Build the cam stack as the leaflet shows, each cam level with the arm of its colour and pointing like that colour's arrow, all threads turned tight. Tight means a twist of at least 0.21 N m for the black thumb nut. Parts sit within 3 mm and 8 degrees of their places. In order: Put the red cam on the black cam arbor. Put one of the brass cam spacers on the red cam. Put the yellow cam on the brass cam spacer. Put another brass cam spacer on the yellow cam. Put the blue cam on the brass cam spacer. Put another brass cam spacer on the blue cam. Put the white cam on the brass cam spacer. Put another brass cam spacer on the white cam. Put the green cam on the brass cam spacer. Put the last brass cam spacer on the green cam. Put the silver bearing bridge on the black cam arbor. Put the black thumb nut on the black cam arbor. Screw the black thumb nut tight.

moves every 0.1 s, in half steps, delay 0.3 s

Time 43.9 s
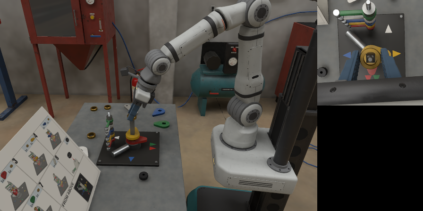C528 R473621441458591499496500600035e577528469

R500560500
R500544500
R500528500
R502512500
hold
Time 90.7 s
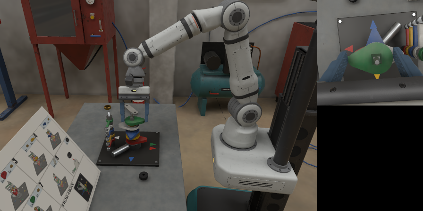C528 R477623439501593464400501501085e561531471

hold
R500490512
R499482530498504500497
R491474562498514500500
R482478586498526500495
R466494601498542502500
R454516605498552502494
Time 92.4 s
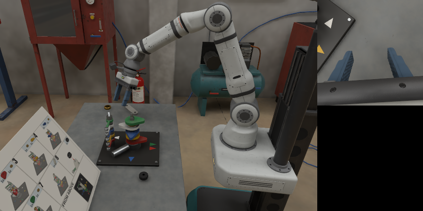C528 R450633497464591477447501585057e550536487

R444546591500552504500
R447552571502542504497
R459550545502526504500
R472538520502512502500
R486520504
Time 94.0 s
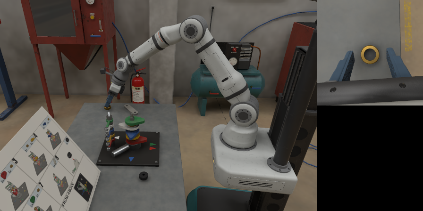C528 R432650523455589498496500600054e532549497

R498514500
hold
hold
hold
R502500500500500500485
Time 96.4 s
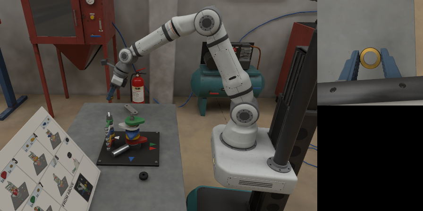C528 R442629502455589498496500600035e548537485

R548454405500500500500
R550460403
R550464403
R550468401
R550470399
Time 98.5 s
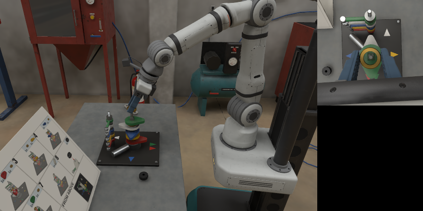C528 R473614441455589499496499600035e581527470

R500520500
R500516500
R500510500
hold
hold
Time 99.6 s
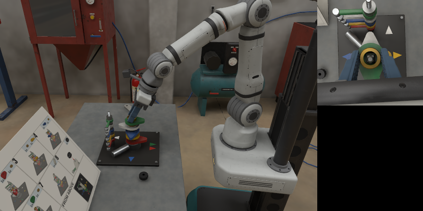C528 R473621441455589499496499600041e579527470

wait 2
R512492502500502500500
R528482504500504500500
R544474517500512500500
R545474535500520498500
R531488561498530498500
R511506582498536498503
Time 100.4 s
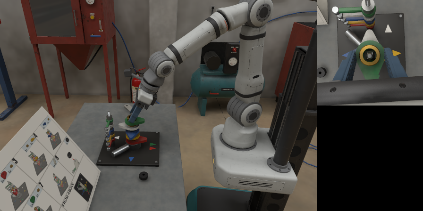C528 R477619442455589500498499600047e584527471

R492526600498540496500
R480534608500542496500
R474540612500542496500
R474544612500542498500
R472546614500540498500
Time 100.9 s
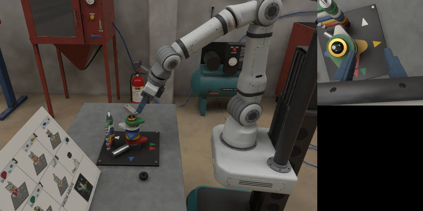C528 R481619460458590511526501597050e586527473

R470546613500540498500
R470548613500538498500
R470548611498538498500
R470548611498538500500
R468550607500536500500
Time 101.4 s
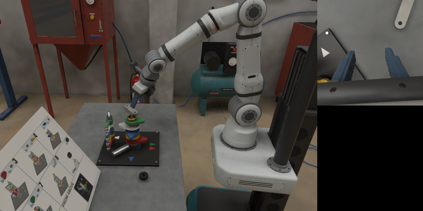C528 R474630488467591523557500582050e571529475

R470558595500530500500
R475560580500524500500
R479554554500514500500
R485540530500506500500
R494522510
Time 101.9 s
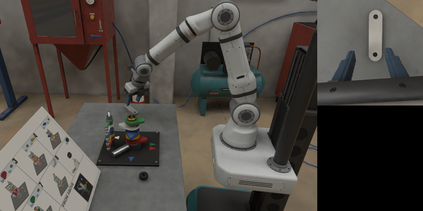C528 R466643513476592530579501562050e552535482

hold
R500500500
hold
hold
R498510502500500500495
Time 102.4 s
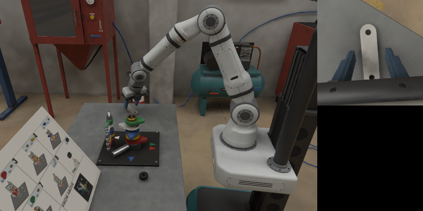C528 R464650519477592531581501558050e547537484

R496520502500500500490
R496526502
R496520502
R498512502
hold
R502500500
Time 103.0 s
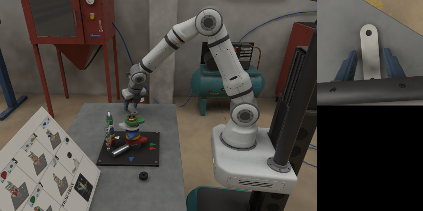C528 R463654519477592531581500558040e544539485

R502498500500500500487
hold
hold
hold
hold
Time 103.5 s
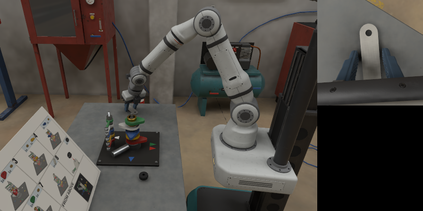C528 R463655519477592531581500558032e544539485

hold
R500486496
R500470492500498500500
R500442482502494500500
R499422468502488500500
R497414446500480500500
R497420426500472500500
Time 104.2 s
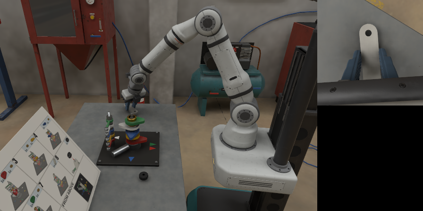C528 R463650518477592531580500559029e547537484

R498430412500468500500
R498436404500464500500
R498440402498464500500
R498442402500464500500
R498446400500464500500
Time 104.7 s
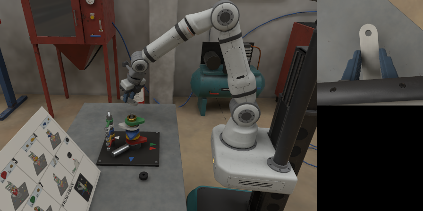C528 R463632502471592526567500574029e561531477

R498450396500462500500
R498452394498462500500
R498456394498464500500
R498462392500464500500
R498468390500464500500
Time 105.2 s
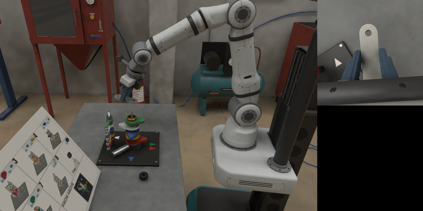C528 R462618474463592515537500593029e570529472

R498474392500466500500
R500482400498468500500
R501490424498476500500
R501496452498484500500
R500498478
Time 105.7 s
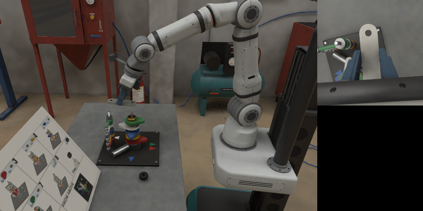C528 R462610450461592504511500599029e571529469

R498500492500498500500
hold
hold
hold
R502506502
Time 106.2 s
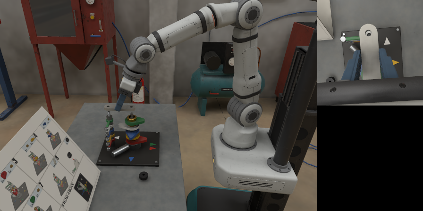C528 R462610441461592500501500600029e570529468

R502512502500500500490
R502516502500500500490
R500516500500500498490
R500514500
R500514500
R502514500
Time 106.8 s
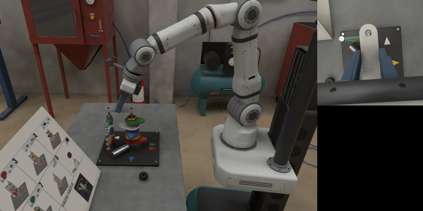C528 R463612441461592500501500600029e570529467

R502516500
R500516500
R500514500
hold
R500502500
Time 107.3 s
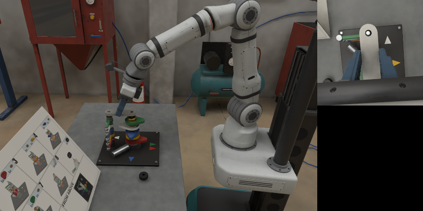C528 R463616441462592500501500600029e568529467

hold
hold
R500500500500500500513
hold
hold
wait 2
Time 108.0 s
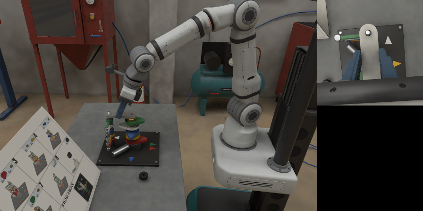C528 R463617441461592500501500600031e568529467

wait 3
R508488500500492500500
R516476496500482498500
R530460493500466494500
R538456485502454490503
R540466475502442488500
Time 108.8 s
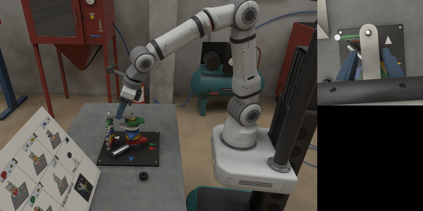C528 R464615441462592498495500600042e570529468

R537482465504438488506
R531502459506436488500
R529512454508436488500
R529522452508436488500
R527528452510436490500
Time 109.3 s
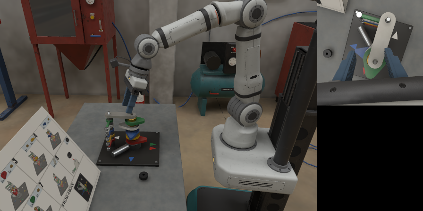C528 R473609435475596485450500587048e574528469

R527538450510436490500
R523544448510436492503
R523552448512436494500
R521556446512436496500
R521560444512436496500
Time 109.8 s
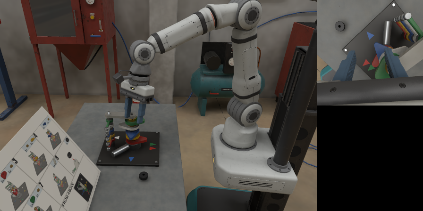C528 R479615424490598484415500552048e567530464

R519564444512436498500
R517568444514438500500
R517570446512438502500
R515576452510446502500
R513576462508456502500
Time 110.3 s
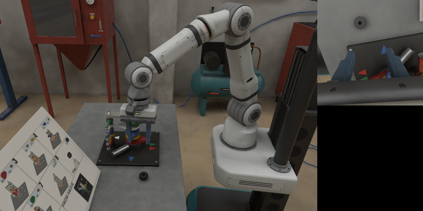C528 R485630410500600492400500499051e558534455

R506562476506474502500
R502544488502486502500
R500522498
hold
hold
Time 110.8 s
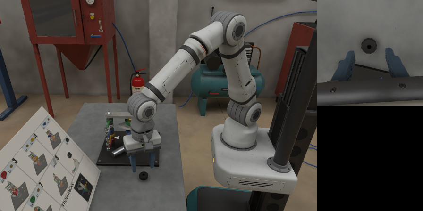C528 R487648401500600500407500463051e551539446

hold
R502506502
R504514502500502500494
R504522502
R502524500500500500491
R502522500
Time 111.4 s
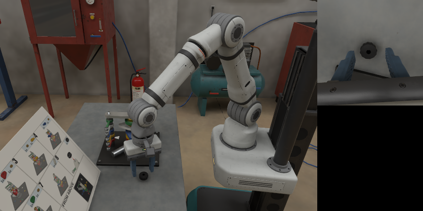C528 R488651401500600500408500462051e551539446

R502516500
hold
R500502500
hold
R500500500500500500486
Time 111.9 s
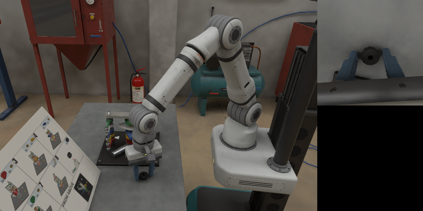C528 R488655401500600500408500462042e549541445

hold
hold
hold
hold
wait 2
R500498500500500500496
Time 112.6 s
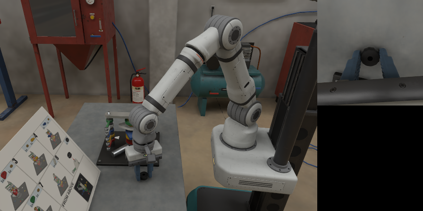C528 R488655401500600500408500462031e549541444

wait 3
R498486504500498500500
R496468508500494500500
R490438514500488500500
R484414522502482500500
R473402532502474500500
R467404541500466500500
R461416547500462500500
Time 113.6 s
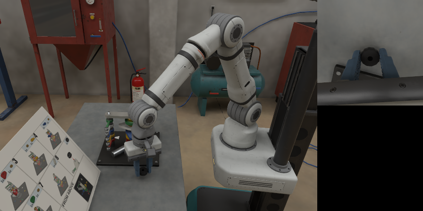C528 R486644403500600500411500455031e552538448

R459426549500460500500
R459440547502460500500
R459450549502460500500
R459456549502460500500
R459458551500460500500
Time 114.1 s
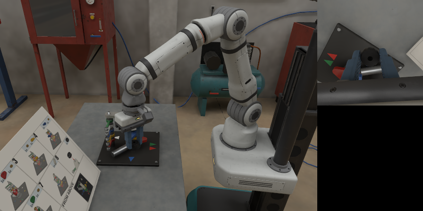C528 R478625413500600499427499432031e555535455

R457462551500460500500
R457466551500460502500
R455470553502460502500
R455472555502460500500
R453480555500462500500
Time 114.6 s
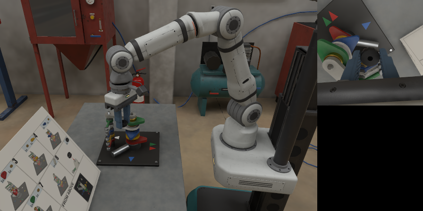C528 R467615426500600499455499411031e551536459

R457488551500464500500
R467494541500472500500
R478498528500482500500
R488500514500492502500
hold
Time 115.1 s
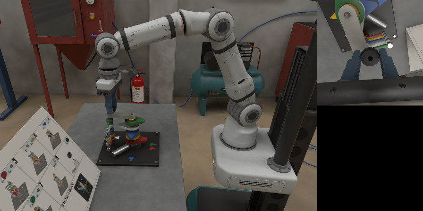C528 R456610439500600499486499401031e545538463

hold
hold
hold
R502508498500500498500
R502516498500500496500
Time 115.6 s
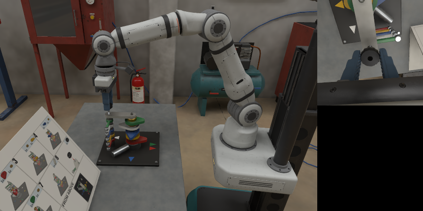C528 R454610441499600499492499400031e544539463

R500520500
R500516500
R502512500
R502508500
R500504500
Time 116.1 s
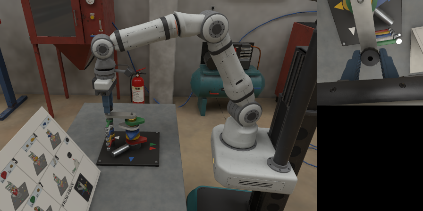C528 R454613441501600499492499400031e543540463

hold
hold
R500502500498534500492
R500502500498570498500
R500502500500600498500
R500502500500614498500
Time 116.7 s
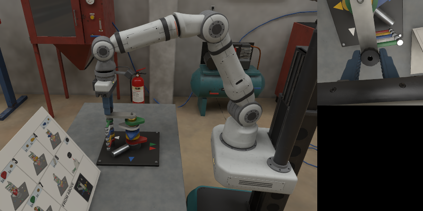C528 R454614441501600499491499400031e543540463

R500502500500624498500
R500502500500626498500
R500502502500626498500
R502502502500626498500
R502502502500626498500
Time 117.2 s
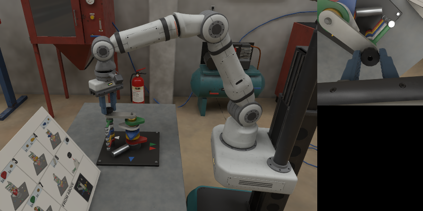C528 R454614441501600498416500446030e543540463

R502502502500626496500
R504502502500626496500
R504502502500626496500
R504502502500626496500
R504502500500626496500
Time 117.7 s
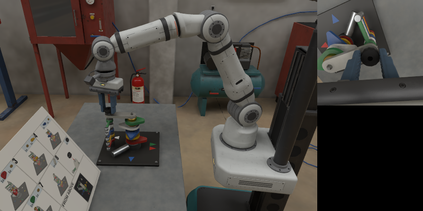C528 R453614441500600498413501549030e543540463

R504502500500626496500
R504502500500626496500
R504502500500626498500
R504502500498626498500
R504502498498626498500
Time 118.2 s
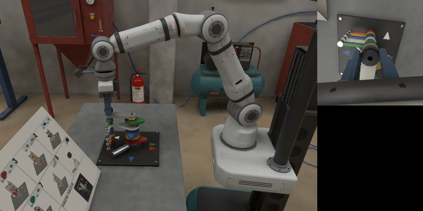C528 R453614441500600499502501600030e543540463

R504502498498626498500
R504502498500626498500
R504502498500626498500
R504502498500626498500
R502502498498626498500
